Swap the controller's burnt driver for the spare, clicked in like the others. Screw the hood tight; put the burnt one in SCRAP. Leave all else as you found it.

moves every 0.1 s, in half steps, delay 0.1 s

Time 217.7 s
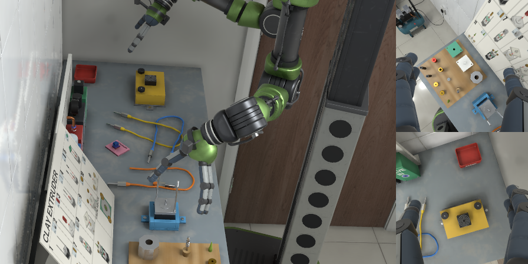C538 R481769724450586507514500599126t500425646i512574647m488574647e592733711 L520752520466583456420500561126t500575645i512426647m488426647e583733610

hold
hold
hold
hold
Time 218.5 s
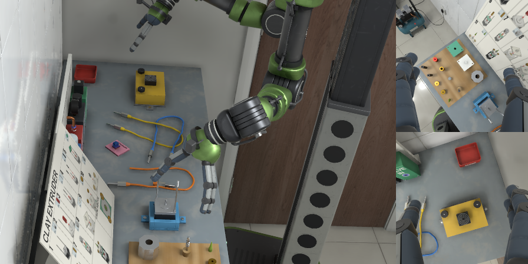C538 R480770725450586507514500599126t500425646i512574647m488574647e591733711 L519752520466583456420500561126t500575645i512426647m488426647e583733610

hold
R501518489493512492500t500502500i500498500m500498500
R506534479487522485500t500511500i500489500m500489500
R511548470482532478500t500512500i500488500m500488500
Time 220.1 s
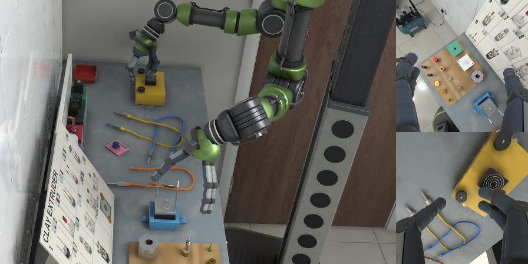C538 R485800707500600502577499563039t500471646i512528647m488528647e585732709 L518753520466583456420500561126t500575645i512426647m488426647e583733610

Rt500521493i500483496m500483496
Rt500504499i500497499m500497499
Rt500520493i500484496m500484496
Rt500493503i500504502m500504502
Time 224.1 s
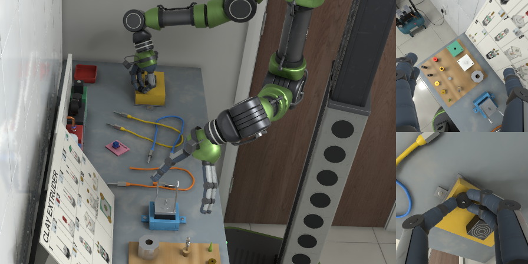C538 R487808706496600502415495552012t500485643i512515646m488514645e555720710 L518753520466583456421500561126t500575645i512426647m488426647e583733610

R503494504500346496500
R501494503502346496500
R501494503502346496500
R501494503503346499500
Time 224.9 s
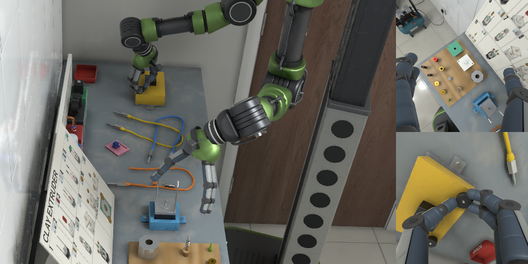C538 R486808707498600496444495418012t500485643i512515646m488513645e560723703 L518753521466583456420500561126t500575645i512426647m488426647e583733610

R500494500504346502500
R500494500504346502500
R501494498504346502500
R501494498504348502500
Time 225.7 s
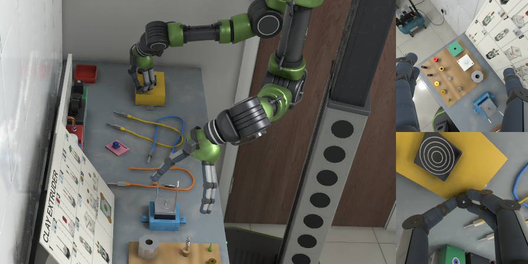C538 R485808706504600498581496441012t500485643i512515646m488513645e581731705 L518753520466583456420500561126t500575645i512426647m488426647e583733610

hold
hold
hold
Rt500537474i500465479
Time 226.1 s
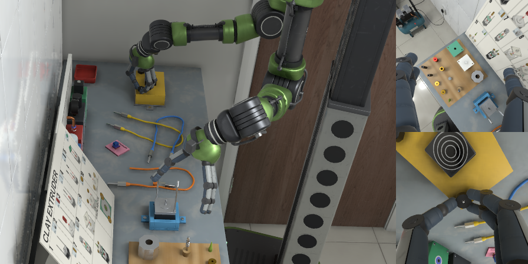C538 R485808706504600498585496447012t500485643i512515646m488513645e582731706 L518753520466583456420500561126t500575645i512426647m488426647e583733610

Rt500530483i500473486m500475488
R504494500499504502500t500511496i500490497m500491497
R504490502499510502500t500499500i500501500m500501500
R504488502499532502500t500498500i500502500m500502500
R503486504500558500500t500498499i500503499m500503499
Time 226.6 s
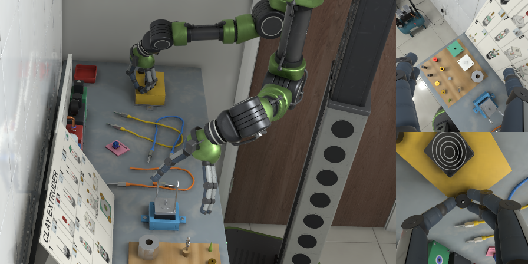C538 R486807706503600498582496443018t500481644i512517646m488516646e582731706 L518752520466583456420500561126t500575645i512426647m488426647e583733610

R503486504500594500500t500498499i500504500m500503499
R503488504500624500500
R503492504502644501500i500503500m500502500
R503494504503652499500t500498501i500503500m500504501
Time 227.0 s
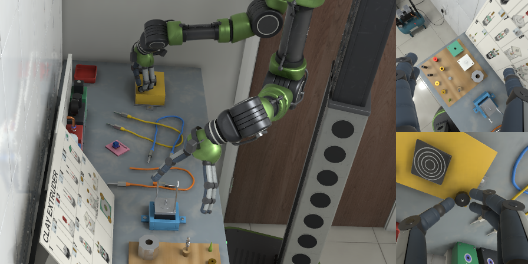C538 R486805706501600495529495405023t500480643i512520646m488519645e575729704 L518753520466583456420500561126t500575645i512426647m488426647e583733610

R504496502503656499500t500497501m500504501
R504496502503656499500t500497502i500502501
R506498501503656499500
R506498501501656498500t500498501m500502501
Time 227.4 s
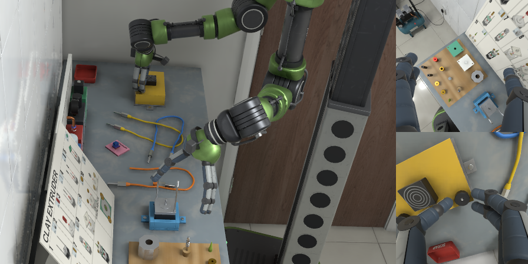C538 R486805706497600496449496414029t500476645i512523647m488522646e562724703 L518753520466583456420500561126t500575645i512426647m488426647e583733610

R506498501501656498500
R506496501501658498500
R504496500499658497500
R504496500499658497500
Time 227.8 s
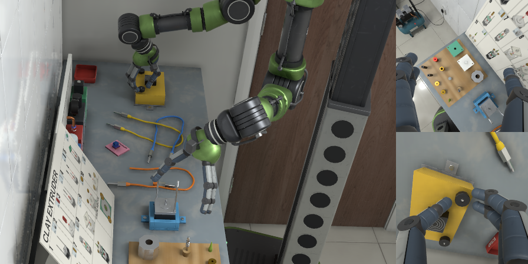C538 R486805706496600499405495470030t500476645i512523647m488523647e553720705 L518753520466583456420500561126t500575645i512426647m488426647e583733610

R504498500499656497500
R503498499499656497500
R503498499498656499500
R502498496498658499500
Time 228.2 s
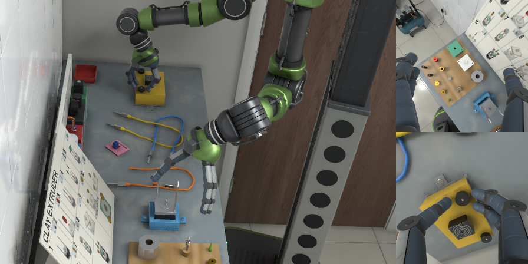C538 R486805706496600502414496550030t500476645i512523647m488523647e555720710 L518753520466583456420500561126t500575645i512426647m488426647e583733610

R504498497498658499500
R502498496498658499500
R501498498497658501500
R501498498497658501500
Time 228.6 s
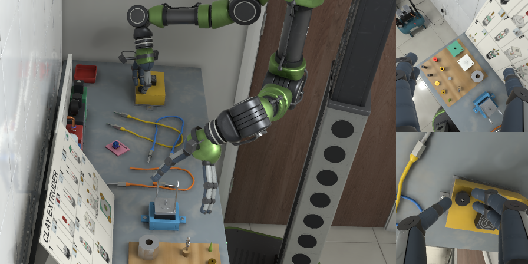C538 R486805705499600505480495598030t500476645i512523647m488523647e566726712 L518752520466583456420500561126t500575645i512426647m488426647e583733610

R500500500497658501500
R501504503497654501500
R502508501498636504500
R502512501498610504500
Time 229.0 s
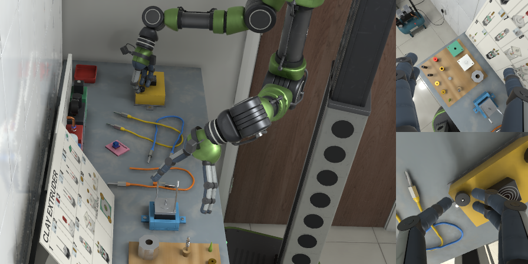C538 R486806706503600503564496577030t500476645i512523647m488523647e578730710 L518752520466583456420500561126t500575645i512426647m488426647e583733610

R500510500498572504500
hold
hold
R502500501502506501500
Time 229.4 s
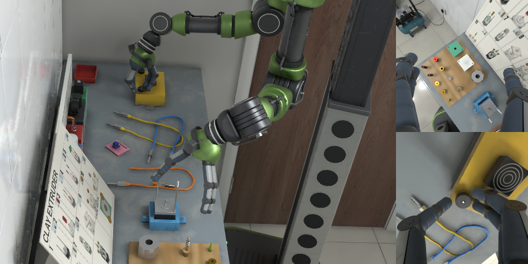C538 R485807706503600501580497560030t500476645i512523647m488523647e582731709 L518752520466583456420500561126t500575645i512426647m488426647e583733610

hold
hold
R504498500
hold
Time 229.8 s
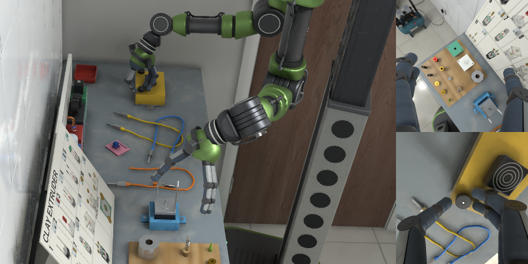C538 R485807706502600502581497559030t500476645i512523647m488523647e582731709 L518752520466583456420500561126t500575645i512426647m488426647e583733610

Rt500504500i500496500m500495500
R502498501498498499500i500495500m500494500
R504498502499496497500t500504500i500495500
R504498502498492499500t500504500i500495500m500495500
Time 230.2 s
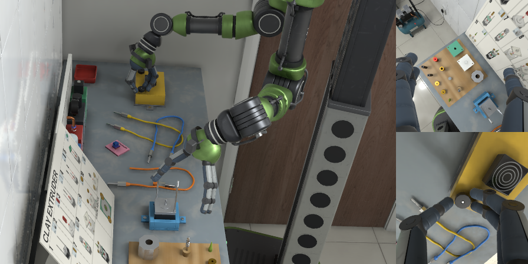C538 R486807706503600502580497560022t500479645i512519647m488519647e582731709 L518752520466583456420500561126t500575645i512426647m488426647e583733610

R502498501500486500500t500502500i500499500m500499500
R503498499500466500500t500511496i500491497m500490497
R503498499500442500500t500526487i500479491m500479491
R504498497500406500500t500537476i500469484m500469484
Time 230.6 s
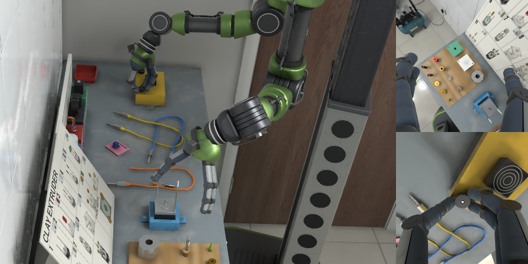C538 R486807706503600503567496574014t500483644i512515646m488514646e581731710 L518753520466583456420500561126t500575645i512426647m488426647e583733610

R504498497500378500500t500534479i500472486m500473486
R505496498500356500500t500532481
R507496499498348499500t500531482i500473487
R507496499498344499500
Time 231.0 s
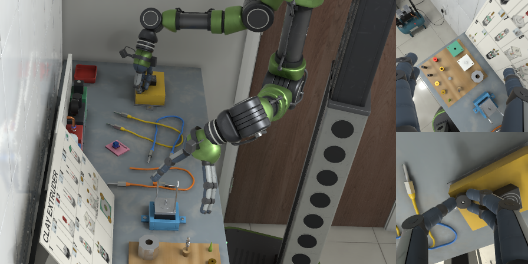C538 R486808706500600505510495599013t500484643i512515646m488514646e570728711 L518752520466583456420500561126t500575645i512426647m488426647e583733610

R507496499496344498500
R506496501496344498500
R506496501497344496500
R506496501499344497500
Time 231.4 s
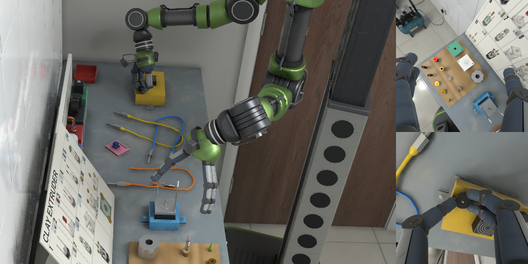C538 R486808706497600504433495574013t500484643i512515646m488514646e558722711 L518752520466583456420500561126t500575645i512426647m488426647e583733610

R505496503499344497500
R505496503499344497500
R505494503499344497500
R504494504501344498500
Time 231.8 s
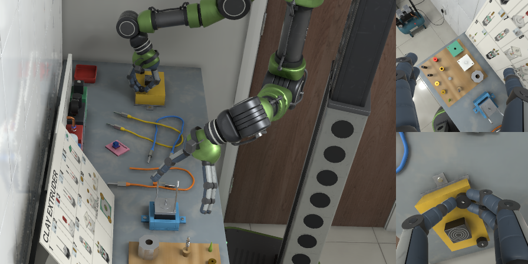C538 R486807706495600500401495490013t500484643i512515646m488514646e552719707 L518753520466583456420500561126t500575645i512426647m488426647e583733610

R504496504501342498500
R503496504501342498500
R503496504503342499500
R501496503503342499500
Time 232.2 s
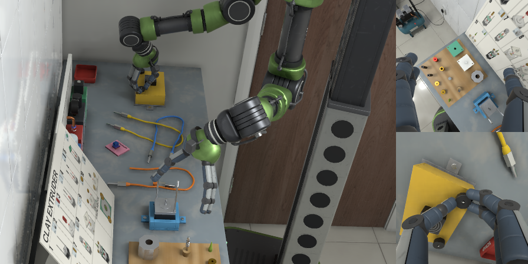C538 R486807706497600496432495426013t500484643i512515646m488514646e558722703 L518753520466583456420500561126t500575645i512426647m488426647e583733610

R501496503503342499500t500530483i500474487
R501496503502342501500
R500496500502342501500
R500496500501342503500
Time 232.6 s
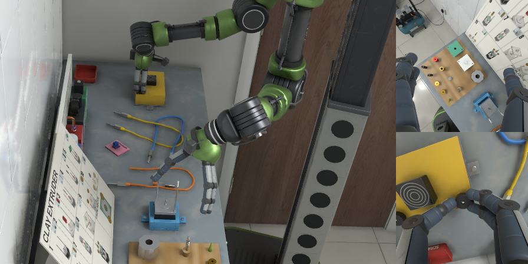C538 R486807706501600495509495401013t500484643i512514646m488514646e570727703 L518753520466583456420500561126t500575645i512426647m488426647e583733610

R501496498501346503500
R503496499501364503500
R503496499500388504500
R503496499500426504500
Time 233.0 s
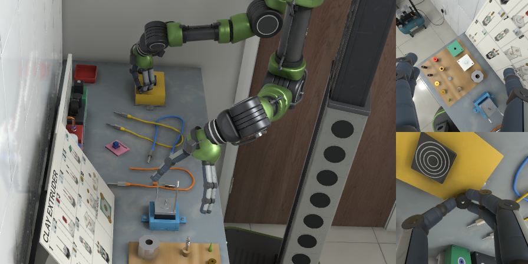C538 R486807706504600498575495434013t500484643i512514646m488514646e580731705 L518753520466583456420500561126t500575645i512426647m488426647e583733610

hold
hold
hold
hold
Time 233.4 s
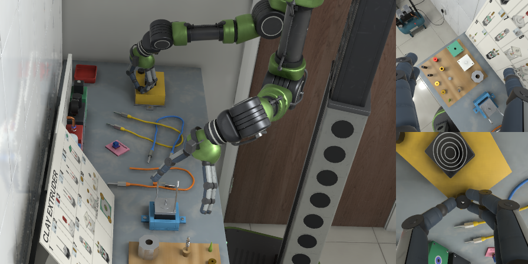C538 R486807706504600499585496448013t500484643i512514646m488514646e583731706 L518753520466583456420500561126t500575645i512426647m488426647e583733610

hold
R504494500499504502500t500523489i500481491m500480491
R504492500499512502500t500508497i500493497m500493497
R504488500499534502500t500499500i500501500m500501500
R504486502499560502500t500499500i500502500m500502500
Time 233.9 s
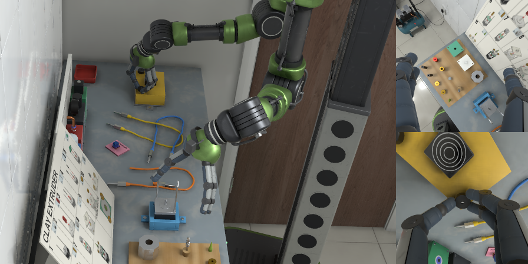C538 R486807706503600499580496441017t500481644i512515646m488515646e583731706 L518753520466583456420500561126t500575645i512426647m488426647e583733610

R503484504497594501500t500498499i500503500m500503500
R503486504499624502500t500498500i500504500m500503500
R503492504499644502500t500498500m500503500
R502496501502652501500i500505500m500505500
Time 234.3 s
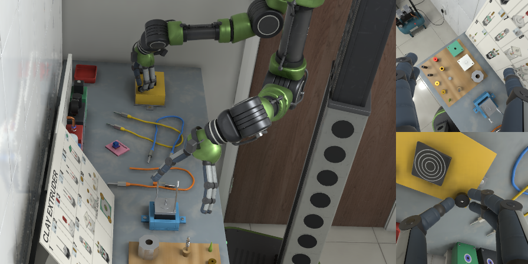C538 R486805707502600496539495408022t500479644i512518646m488518646e576729704 L518752520466583456421500561126t500575645i512426647m488426647e583733610

R502498501502656501500t500498501
R504496500503656499500t500498501i500503500
R506496501501658498500t500498501m500502500
R506496501501658498500i500502500
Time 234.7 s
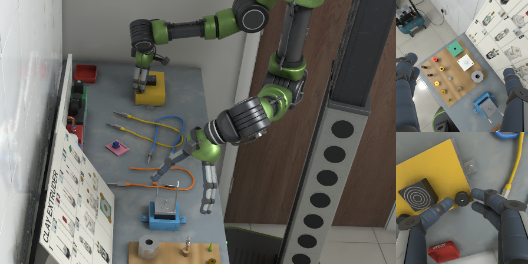C538 R486805706497600496449495414028t500477645i512522646m488523646e563725703 L518753520466583456420500561126t500575645i512426647m488426647e583733610

R506496501501656498500t500498500
R504498500501656498500
R504498500501656498500t500499500
R504498500499658497500
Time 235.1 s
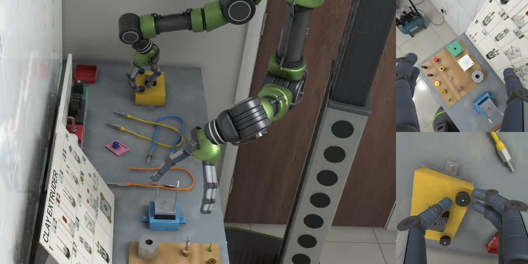C538 R486805706495600500402495480030t500476645i512523646m488523646e554720705 L518753520466583456420500561126t500575645i512426647m488426647e583733610

R504498500499658497500
R503496499498658499500
R503498499498656499500
R504498497498656499500
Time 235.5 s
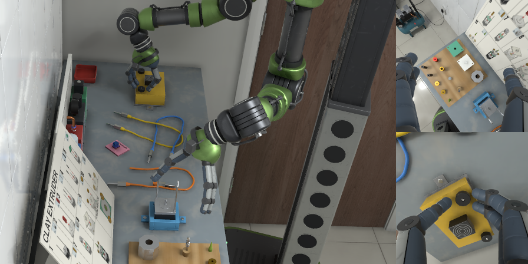C538 R486805706497600503419495559030t500476645i512523646m488523646e555721710 L518753520466583456420500561126t500575645i512426647m488426647e583733610

R502498496498656499500
R501498498498658499500
R501498498497658501500
R501498498497658501500
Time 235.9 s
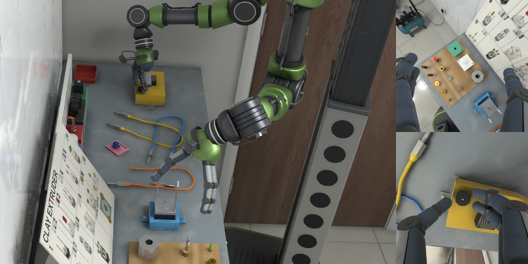C538 R486805706500600505480495598030t500476645i512523646m488523646e566726711 L518752520466583456420500561126t500575645i512426647m488426647e583733610

R501500498497658501500
R502504501497654501500
R502508501498636504500
R501512503498610504500
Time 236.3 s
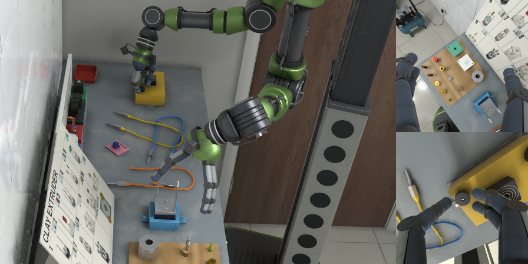C538 R486806706504600503557495582030t500476645i512523646m488523646e578730710 L518752520466583456420500561126t500575645i512426647m488426647e583733610

R500510500498572504500
hold
hold
hold
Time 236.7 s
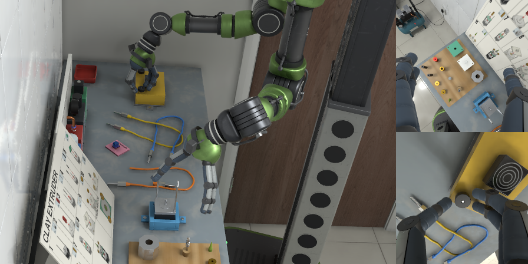C538 R486807705503600501580497560030t500476645i512523646m488523646e582731709 L518752520466583456420500561126t500575645i512426647m488426647e583733610

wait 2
R504498502502500501500t500503500i500497500m500496500
R503498504502498501500t500504500m500495500
R501498503502494501500i500496500
R501498503502486501500t500504500i500496500m500495500
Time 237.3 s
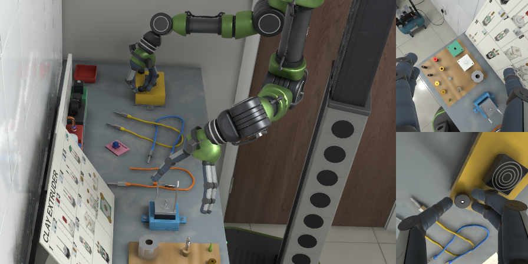C538 R486807706503600502580497560024t500479645i512521646m488519646e582731709 L518752520466583456420500561126t500575645i512426647m488426647e583733610

R500498500500466500500t500504500m500496500
R503498499501440498500t500504500i500496500
R503498499501406498500t500500501i500501500m500499500
R504498497500378500500t500514494i500490497m500489496
